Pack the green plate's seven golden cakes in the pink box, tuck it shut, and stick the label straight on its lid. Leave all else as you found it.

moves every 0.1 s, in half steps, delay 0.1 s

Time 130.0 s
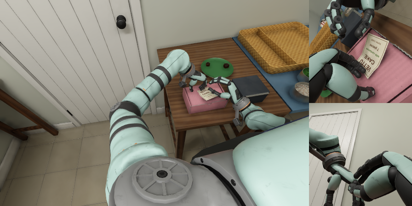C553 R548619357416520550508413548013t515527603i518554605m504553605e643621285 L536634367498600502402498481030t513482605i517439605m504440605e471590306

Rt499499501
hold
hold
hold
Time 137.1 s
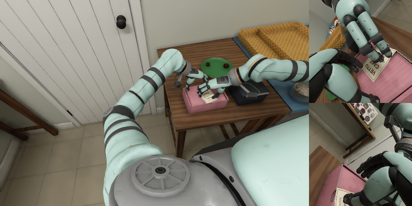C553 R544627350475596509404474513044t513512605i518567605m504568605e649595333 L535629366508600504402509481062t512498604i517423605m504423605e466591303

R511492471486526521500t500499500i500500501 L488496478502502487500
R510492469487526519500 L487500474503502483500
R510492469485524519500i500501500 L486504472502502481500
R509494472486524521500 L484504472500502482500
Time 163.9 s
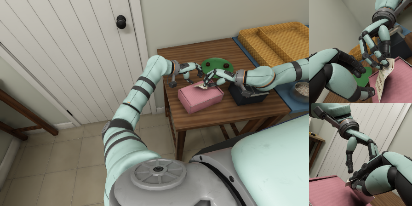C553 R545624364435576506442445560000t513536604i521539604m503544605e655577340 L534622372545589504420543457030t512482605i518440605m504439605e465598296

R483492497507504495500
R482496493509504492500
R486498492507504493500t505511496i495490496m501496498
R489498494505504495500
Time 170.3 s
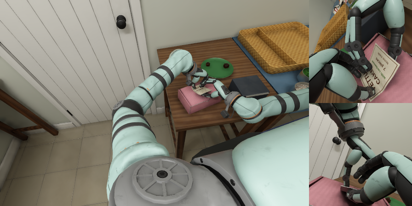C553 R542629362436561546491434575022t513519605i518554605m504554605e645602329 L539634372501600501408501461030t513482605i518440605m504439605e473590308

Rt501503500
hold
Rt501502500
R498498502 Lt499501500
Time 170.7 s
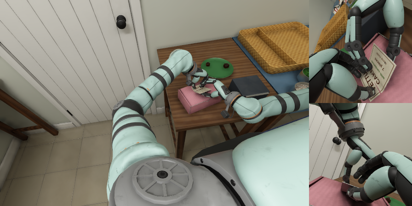C553 R542629362436561546491434575019t513522605i518554605m504554605e645602329 L539634372501600501408501461030t513482605i518440605m504439605e473590308

Rt500501500
hold
hold
hold
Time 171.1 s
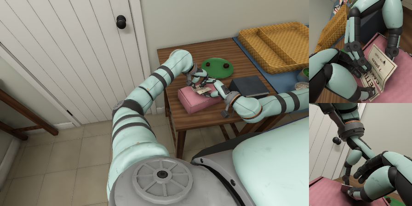C553 R542629362436561546491434575017t514523605i518554605m504554605e645602329 L539634372501600501408501461030t513482604i518440605m504440605e473590308

R500502500t499500500
R500504498
R501506496
R501506494
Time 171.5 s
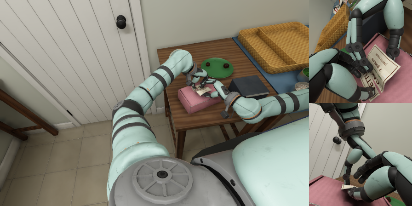C553 R542630362436561546490434575017t513523605i518554605m504554605e645603329 L539634372501600501408501461030t513482604i518440605m504440605e473590308

R501506494e498500500 Lm499499501
R501506496
R501504494t500499500
R502502491
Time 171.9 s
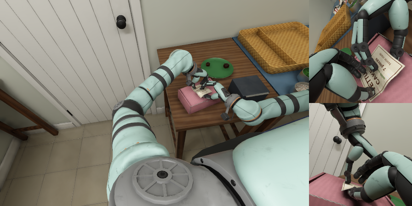C553 R542631361436561546491434575017t512523605i518554605m504554605e645603328 L539634372501600502408502461030t513482604i518440605m503440605e473590308

R503500493 Lm500499501
R503498493
hold
R501498496500500502500t501500500
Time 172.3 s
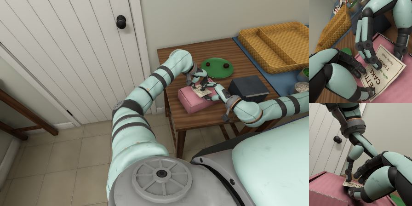C553 R543632359436561546491434575018t512523604i518554605m504554605e645603327 L539634372501600502408502461030t513482604i518440605m503440605e473590308

Rt500502500
hold
Lm501498501
R500496498t500501500
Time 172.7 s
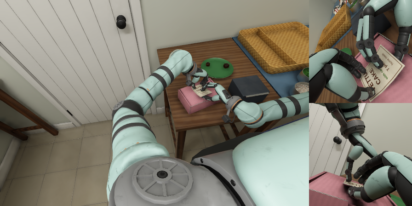C553 R543632359435561546491434575016t513524604i518554605m504554605e645604327 L539634372501600502408502461030t513482604i518440605m503440605e473590307

R501496496 Lt499500501
R503496493
R504496491 Lm500498500
R504496491
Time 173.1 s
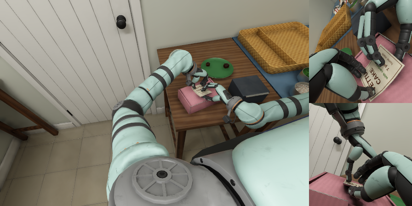C553 R543631358435561546491434575016t513525604i518554605m504554605e646604326 L539634372501600502408502461030t513482605i518440605m504439606e473590307

R504496491
R504496489
R506494489 Lm500501500
R506494489
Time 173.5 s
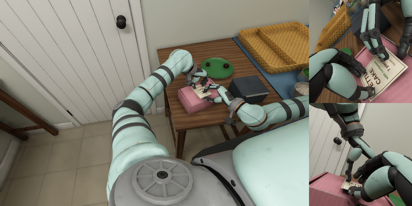C553 R545631355435561546491434575016t513525604i518554605m504554605e647604325 L539634372501600501408501461030t513482605i518440605m504438605e473590308

R506494491 Lt499501500
R503494495 Lm500501500
hold
R500498500
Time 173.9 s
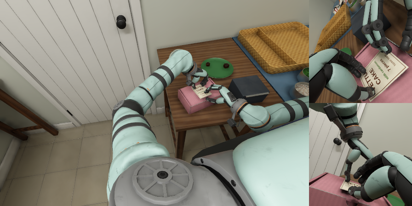C553 R546630354435561546491434575016t513525604i518554605m504554605e648604324 L539634372501600501408501461030t513482604i518440605m504439605e473590308

hold
hold
hold
R508484498e507488507 L498506498m499501500
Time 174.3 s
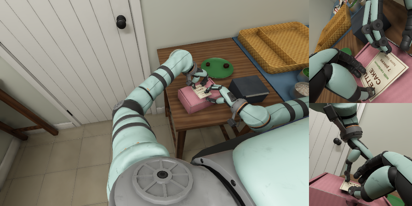C553 R546630354435561546491434575016t513525604i518554605m504554605e648604324 L539634372501600501408501461030t513482604i518440605m504439605e473590308

R520466498t500497500i500503500m499503500e522478508 L497500496
R539446503t500491500i500509500m499509500e542462506 L500494498
R557434509t500486500i500514500m500514500e558442507 L497486496
R571438519500500500500t500483500i500517500m500516500e566424505 L490484492m501500500
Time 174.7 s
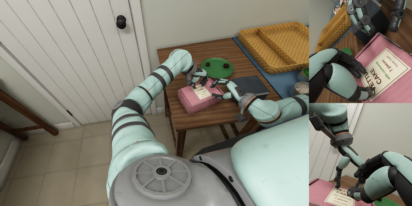C553 R552622355435561546491435575026t512520605i518559605m503559605e654599325 L539633373501600501408502461030t512482605i518440605m503440605e472590308

R577448528t500482500i500518500m500518500e569410501 L483488487500502500500m501499500
R578452534t500481500i500518500m500518500e566402493 L481498485500502500500t501500500
R574456534t500483499i500514500m500518500e557402489 L481506487
R558466525t500488498 L486514492
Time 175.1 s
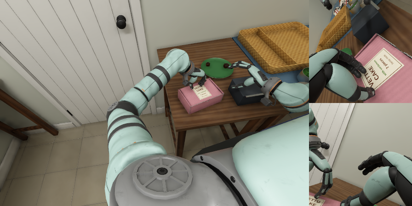C553 R570610361435561545491435575070t512498605i518581606m503581606e669579325 L536632370502600502408502462030t512482605i518440605m504439605e469590306

R536478517i500505499 L495516495
R516488507 L499510496
R504494501 L500506498
L500496498
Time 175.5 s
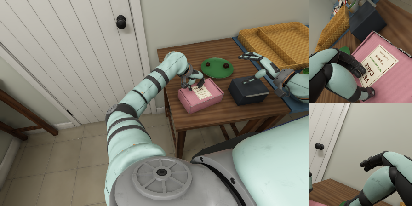C553 R577606364435561545491435575080t512490603i518588605m503589605e675566322 L535634370501600502407502462030t512482605i518440605m504439605e468591305

L499486496
L504484487
L509488474
L510496469
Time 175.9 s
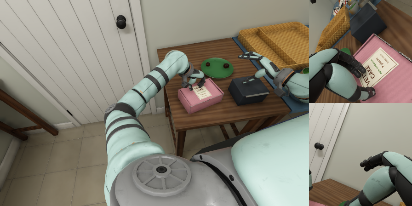C553 R577606365435561546491435575080t512490603i518589604m503589605e675566322 L536632368502600501408502462030t513482605i518440605m504439605e467591305

L509506472
L505514483
L501516494
L500510498
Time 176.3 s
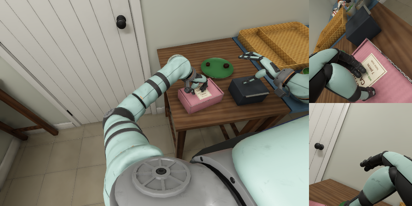C553 R577606365435561546491434575080t512490603i518589604m503589605e675566322 L537634364502600502408502462031t513483605i518440605m504439605e466593302

L500506498t500499500
L500496498
L500486498
L507482503
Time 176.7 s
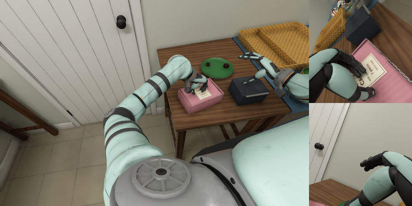C553 R577606365435561546491435575080t512490603i518589604m503589605e675567322 L537634364501600501407502462030t513482605i518440605m504439605e466592303

L517486505
L521496504
L517506505
L511512502
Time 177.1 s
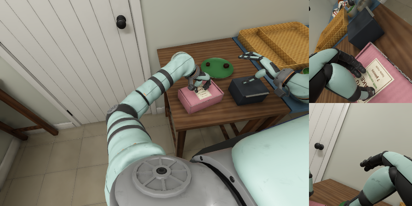C553 R577606365435561546491435575080t512490603i518589604m503589605e675566322 L541633365502600501407502462030t513482605i518440605m504439605e468591305

L502516500
L500510498
L498506498
L498496498
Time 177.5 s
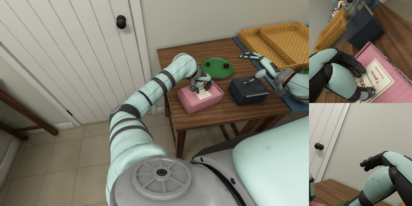C553 R577606364435561546491434575080t512490603i518589604m503589605e675566322 L542634366501600501407502462030t512482604i518440605m504439605e470592305

L499488496
L504484487
L507486474
L510496469
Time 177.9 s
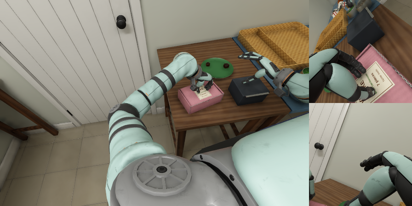C553 R577606365435561546491435575080t512490603i518589604m503589605e675566322 L543632364502600501408502462030t513482605i518440605m504439605e469592305

L511506471
L505512483
L501516494
L500510498
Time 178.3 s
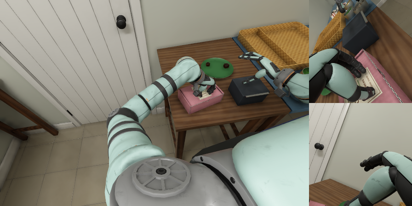C553 R577606365435561546491434575080t512490603i518589604m503589605e675566322 L545634360502600502408502462030t513482605i518440605m504439605e468594303

hold
L498496498
L498486498
L491482494
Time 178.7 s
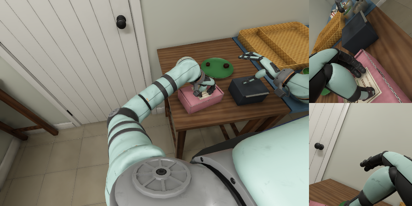C553 R577606365435561546491435575080t512490603i518589604m503589605e675567322 L545634360501600501407502462030t512482605i518440605m504439605e468594303

L482488489
L477496488
L477504488
L486512492
